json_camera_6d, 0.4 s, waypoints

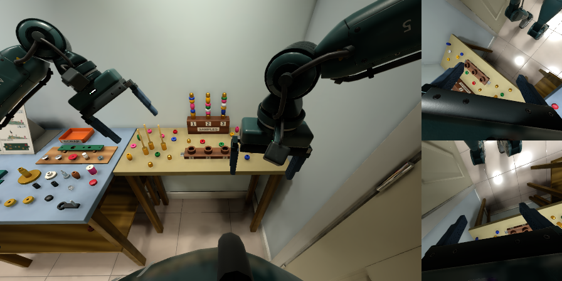R 110 65 348, 0 75 66, -99 -7 8, 110. L -194 -40 406, 52 67 53, -81 58 6, 110. Base. Camera 1329, 0 -76 -65
{"right": {"position": [0.110, 0.065, 0.348], "rotation": [-0.106, 0.652, -0.750, -0.994, -0.071, 0.079], "gripper": 0.110}, "left": {"position": [-0.194, -0.040, 0.406], "rotation": [0.268, 0.466, -0.843, -0.814, 0.578, 0.061], "gripper": 0.110}, "base": [0.000, 0.000, 0.000]}

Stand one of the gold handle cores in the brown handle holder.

{"right": {"position": [0.110, 0.066, 0.348], "rotation": [-0.106, 0.652, -0.751, -0.994, -0.071, 0.079], "gripper": 0.110}, "left": {"position": [-0.115, -0.046, 0.436], "rotation": [-0.004, 0.613, -0.790, -0.981, 0.150, 0.121], "gripper": 0.110}, "base": [0.000, 0.000, 0.000]}
